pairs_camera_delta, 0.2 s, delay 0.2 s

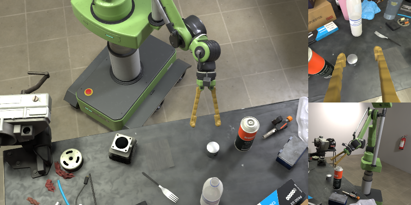R 183 73 1639, 1 98 20, -99 3 -12, 75. Camera 2437, -2 -49 -87

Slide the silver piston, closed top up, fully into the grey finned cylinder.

position x=+18 y=+47 z=+46 rotation rx=-0.2 ry=+0.3 rz=-11.4
